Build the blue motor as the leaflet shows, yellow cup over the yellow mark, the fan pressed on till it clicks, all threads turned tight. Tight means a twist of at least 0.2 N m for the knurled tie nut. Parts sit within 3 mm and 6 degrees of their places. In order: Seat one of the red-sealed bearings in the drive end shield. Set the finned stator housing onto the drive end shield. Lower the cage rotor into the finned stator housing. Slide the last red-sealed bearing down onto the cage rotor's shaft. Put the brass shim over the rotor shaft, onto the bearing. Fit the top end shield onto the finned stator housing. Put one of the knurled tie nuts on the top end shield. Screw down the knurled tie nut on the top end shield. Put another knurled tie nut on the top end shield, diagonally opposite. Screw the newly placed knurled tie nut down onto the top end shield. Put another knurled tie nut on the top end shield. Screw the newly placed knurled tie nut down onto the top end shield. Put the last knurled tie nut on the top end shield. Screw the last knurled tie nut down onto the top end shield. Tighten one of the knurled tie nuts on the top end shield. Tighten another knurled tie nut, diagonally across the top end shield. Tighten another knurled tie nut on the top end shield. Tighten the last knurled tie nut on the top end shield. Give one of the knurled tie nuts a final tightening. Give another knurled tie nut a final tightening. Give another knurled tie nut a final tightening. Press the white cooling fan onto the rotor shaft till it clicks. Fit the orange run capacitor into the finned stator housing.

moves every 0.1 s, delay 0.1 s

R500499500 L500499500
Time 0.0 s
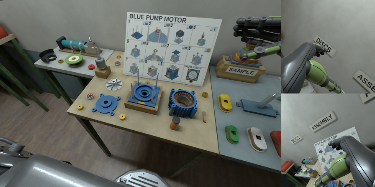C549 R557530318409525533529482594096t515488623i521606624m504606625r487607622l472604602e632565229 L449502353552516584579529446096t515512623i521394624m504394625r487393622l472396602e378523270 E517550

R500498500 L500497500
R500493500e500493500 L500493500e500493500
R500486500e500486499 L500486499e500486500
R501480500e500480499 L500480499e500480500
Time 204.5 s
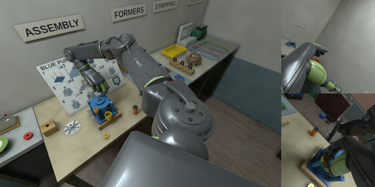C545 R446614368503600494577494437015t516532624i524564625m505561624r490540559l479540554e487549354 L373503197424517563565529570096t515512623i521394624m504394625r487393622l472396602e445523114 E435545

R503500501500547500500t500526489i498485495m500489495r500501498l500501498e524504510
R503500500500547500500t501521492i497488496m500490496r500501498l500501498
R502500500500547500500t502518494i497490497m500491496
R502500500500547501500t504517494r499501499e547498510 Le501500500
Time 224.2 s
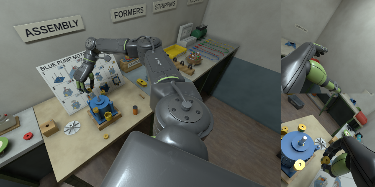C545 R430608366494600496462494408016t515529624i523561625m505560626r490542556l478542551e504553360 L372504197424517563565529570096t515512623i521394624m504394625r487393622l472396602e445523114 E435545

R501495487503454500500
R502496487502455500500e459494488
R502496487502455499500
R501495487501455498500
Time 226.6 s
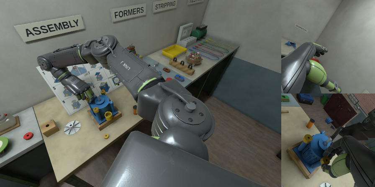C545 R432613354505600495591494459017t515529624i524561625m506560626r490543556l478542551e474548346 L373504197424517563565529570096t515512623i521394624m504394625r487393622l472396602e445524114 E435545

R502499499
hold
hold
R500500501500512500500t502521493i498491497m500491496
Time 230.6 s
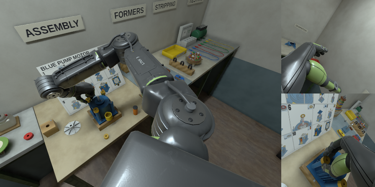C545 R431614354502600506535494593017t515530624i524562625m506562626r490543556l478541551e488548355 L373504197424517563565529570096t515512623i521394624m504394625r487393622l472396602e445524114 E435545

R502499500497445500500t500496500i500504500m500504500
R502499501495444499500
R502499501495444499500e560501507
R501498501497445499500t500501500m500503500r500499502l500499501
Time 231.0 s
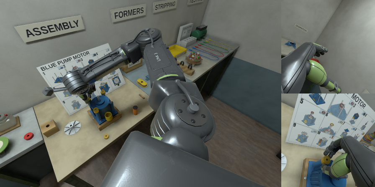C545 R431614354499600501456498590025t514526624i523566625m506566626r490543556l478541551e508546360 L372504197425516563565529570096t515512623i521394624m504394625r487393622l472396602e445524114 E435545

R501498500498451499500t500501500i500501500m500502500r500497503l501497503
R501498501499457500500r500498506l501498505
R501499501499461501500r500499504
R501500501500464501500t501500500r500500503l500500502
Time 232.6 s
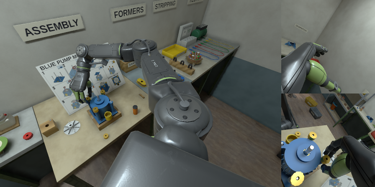C545 R431613355497600493486493401026t515526624i524567626m506568625r490540566l479539559e504556360 L372503197424517563565529570096t515512623i521394624m504394625r487393622l472396602e445523114 E435545

R500499499500442500500
R500498499501443500500e448494477
R501498499501443499500e458485478
R501498500502446499500e472479482
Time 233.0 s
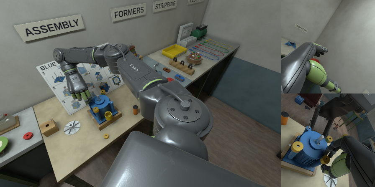C545 R431613354502600492565493425026t515526624i524567626m506568625r490540566l479539559e480556351 L373503197424517563565529570096t515512623i521394624m504394625r487393622l472396602e445523114 E435545

R502498501502463499500
R501498501501485500500
R502500502
hold
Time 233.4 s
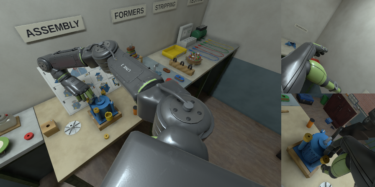C545 R431614354505600495591493460026t515526624i524567626m506568625r490540566l479539559e473552347 L373504197424516563565529570096t515512623i521394624m504394625r487393622l472396602e445524114 E435545

hold
hold
R501499500500503500500t500504500i500495500m500496500
R501499500500507500500
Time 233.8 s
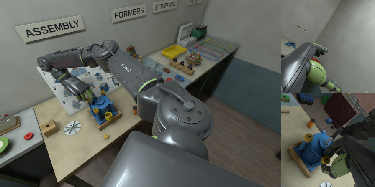C545 R431614354505600495591494459026t515526624i524567626m506567625r490540566l479539559e473552346 L373504197424517563565529570096t515512623i521394624m504394625r487393622l472396602e445524114 E435545

R502499500500513500500i500495500m500496500
R502499500500520500500t500501500i500500499m500499500e504500503
R501500501500534500500t502520493i498489496m500491496r500500499l500500499
R501500501501547500500t505540480i497479491m499482491r500500497l500500498
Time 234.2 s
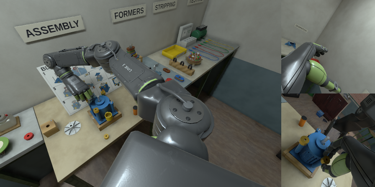C545 R431614354504600494578493437020t515529624i524564625m506564625r490540566l479539559e474552347 L373504197424516563565529570096t515512623i521394624m504394625r487393622l472396602e445524114 E435545

R503499501500554501500t508551466i495470486m499474485l501500497e539502521 Le501500500
R503499500500555501500t508549468r500500497
R503498499502555500500i494470486m500474486r500500497l501501497e557496522
R502498498503555500500t511546471i493472487m500476487r500500497
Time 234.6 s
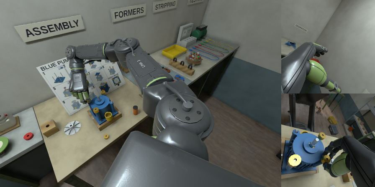C545 R431614355499600493509493401013t512534623i526562625m505563624r490540563l479539557e490553355 L373504197425517563565529570096t515512623i521394624m504394625r487393622l472396602e445524113 E435545

R501498498504555499500t511541476i494476489m500479489r500500497l500500498e560491512 Le501499500
R500498498504555499500t511535482i495480492m500482492r500500497l500500498
R501498499503550499500t511529487i494485494m498486493l500500498
R501498499502545499500t512522492i493490496m497489495r500501497l500501498
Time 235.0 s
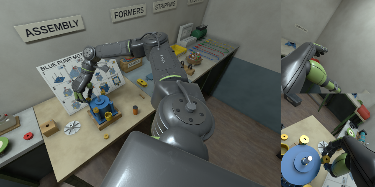C545 R431613355497600499434497425013t510533623i527560625m507563625r491540559l479540554e514550361 L372504197424517563565529570096t515512623i521394624m504394625r487393622l472396602e445524114 E435545

R500499500501541499500t511514496i496492497m500493497l500501498e526492498
R500499499501537499500t507509498i497493498m501497499r500501498
R501499499500534500500t504512496i497490497m500496499r499501499l500501499
R501499498500533500500t502520493i497487496m500494498
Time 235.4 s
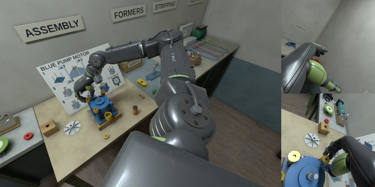C545 R431613355498600500403499475017t518530624i524563625m506561624r491541557l479541551e527547361 L372504197424517563565529570096t515512623i521394624m504394625r487393622l472396602e445523114 E435545

R501499498500532500500t503530487i497482494m500489496r499502500
R501499498500532500500t504538481i497478491m500485493
R501499499500533499500t505539480i497478491m500484492r500502499
R500499498500536499500t505537481m499484492
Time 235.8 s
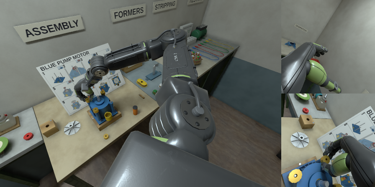C545 R431613354498600500402498522015t517532624i525562625m506562624r490543557l478541551e529547360 L372504197424517563565529570096t515512623i521394624m504394625r487393622l472396602e445523114 E435545

R500499498500541499500t505535483i496480492m498485493
R500499498500545500500t504531486i496483493m499488494
R500499499502550501500t504526489i496485494m500490495e457493500
R499499499504554501500t503522492i496487495m501493497
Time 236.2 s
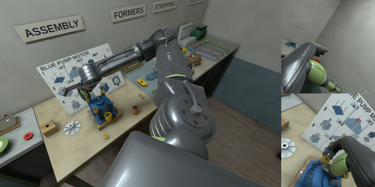C545 R431613354497600500441498581015t516531624i525562625m506561624r490543556l478541551e516545361 L372504197424517563565529570096t515512623i521394624m504394625r487393622l472396602e445523114 E435545

R499499499505556500500t503519493i497488496m500494497e437495492
R499499499504556499500t503519494i497489497m500495498
R499499499503556499500e443501484
R499499499502551499500t504525490i497486495m500491496
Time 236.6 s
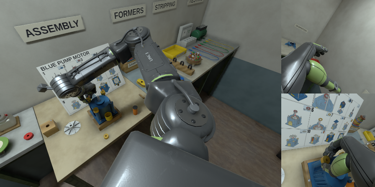C545 R431614354499600505509495599016t516531624i524562626m506562624r490543556l478541551e498545358 L372504197424517563565529570096t515512623i521394624m504394625r487393622l472396602e445523114 E435545

R500499499501531498500t505528489i498485494m500490496
Ri498484494m500488495
R501499500500502499500t506532486i497481493m500486494
Rt506533485i496481492m500485493
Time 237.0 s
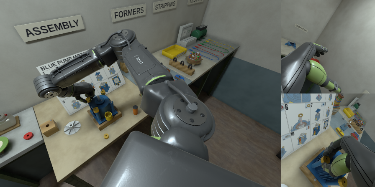C545 R431614354502600506545494589015t515532624i524562626m506562625r490543556l478541551e487546354 L372504197424517563565529570096t515512623i521394624m504394625r487393622l472396602e445523114 E435545

Rt504524491i497487495m500490496
R500499500500497499500t501507498i500496499m499497499
R501499500500489500500t500499500i501501500m499501500
R501499501499470500500t500497500i501503500m500504500
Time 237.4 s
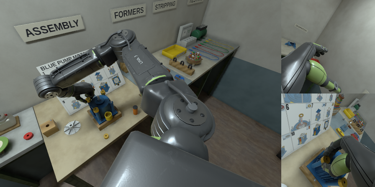C545 R431614354502600506539493592017t515530624i524563626m505563625r490543556l478541551e488545355 L372504197424517563565529570096t515512623i521394624m504394625r487393622l472396602e445523114 E435545

R502499501498452500500t500496500i500504500e542492514
R503499501496444500500i500503500
R503499501495443499500
R503499501496444498500i500501500r500498502l500499502
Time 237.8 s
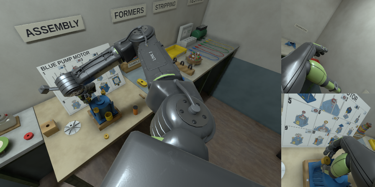C545 R431614354498600503474497596024t516527624i524567626m506566625r490543556l478541551e502544359 L373504197425517563565529570096t515512623i521394624m504394625r487393622l472396602e445524114 E435545

R502499500497446498500r500498503l500499503e553504503
R501499500498452499500m500501500r500497504
R500499500499458500500r500499506l501499505
R501500500500461501500
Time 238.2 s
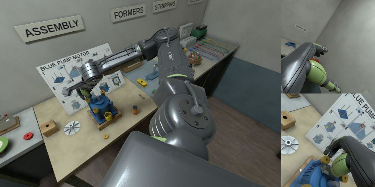C545 R431613354500600500414500551025t515527624i524568626m506567625r490541559l478540554e523546361 L372504197424516563565529570096t515512623i521394624m504394625r487393622l472396602e445523114 E435545

R501499501500465501500r500499503l500500503
R501499501500468500500r500500502l500500502
R501499501500468500500r500500502l500500502
R500499500500467500500r500500502
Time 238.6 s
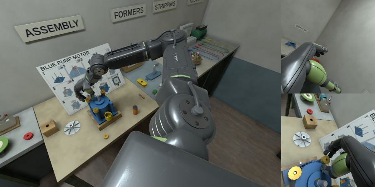C545 R431613354499600500400499503026t515527624i524568626m506567625r490540564l478540558e529547360 L372504197424517563565529570096t515512623i521394624m504394625r487393622l472396602e445523114 E435545

R500499500500467500500e492508502
R500499499500466500500r500500501e488514502 Le500500500
R501499499499463501500e483517502 Le500500500
R501499499499457502500
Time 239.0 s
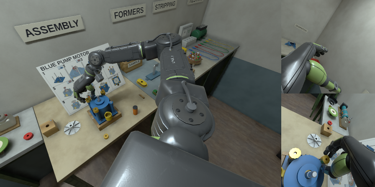C545 R431613355499600500411499455026t515527624i524568626m506567625r490540566l478540559e526551361 L372504197424517563565529570096t515512623i521394624m504394625r487393622l472396602e445523114 E435545

R501500500498451502500
R500499500497446502500
R499500500496443502500
R499500499497443501500
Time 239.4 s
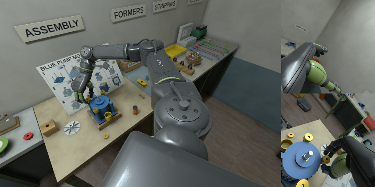C545 R431613355496600494476494403026t515527624i524568626m506567625r490540566l478540559e504557359 L372504197424517563565529570096t515512623i521394624m504394625r487393622l472396602e445523114 E435545

R500499499498443500500e437501481
R500498499499442500500
R500498499501443500500e449493477
R500499499502446499500e460484478
